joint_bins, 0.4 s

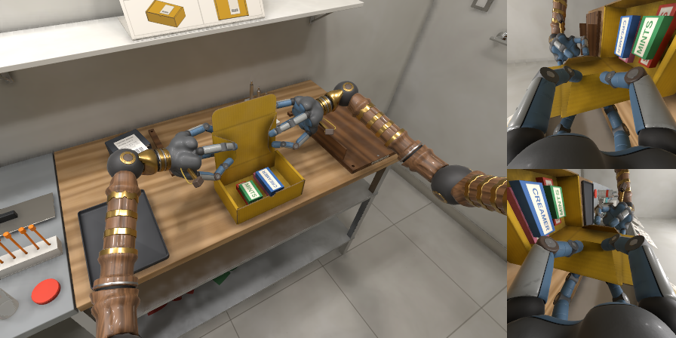R joints 44 44 -54 79 106 -80 -25, 765 -113 1022, 5 96 -27, 72 15 68, 54, tips 0 -35 179, 39 0 179, -1 38 179, -36 0 179. L joints 43 45 -60 84 106 -71 -21, 762 51 1023, 8 -96 -28, -73 13 -68, 54, tips 0 35 179, 37 0 179, -1 -38 179, -37 0 179. Torso joints 346. Base. Camera 164 308 1607, 60 -36 -72, -49 -87 3

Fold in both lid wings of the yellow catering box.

127 129 129 126 128 128 127 58 128 133 128 128 127 128 128 128 128 127 128 128 127 129 129 126 129 128 127 59 128 123 128 126 129 128 128 128 128 125 128 128 128 128 128 128
